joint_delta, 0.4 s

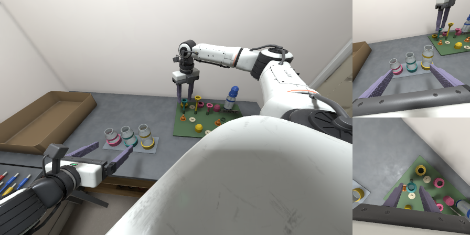R joints 90 72 -90 83 -90 89 -149, 464 -494 118, 0 0 -100, -34 -94 0, 56. L joints 79 35 -99 122 -151 42 -121, 458 -65 133, 48 -66 -57, -81 -59 0, 128. Torso joints 377. Base. Head -47 45. Camera 125 -59 528, 48 -51 -71, -73 -68 0

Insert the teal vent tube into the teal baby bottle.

R500500500499500499500478 B500500500 E501500
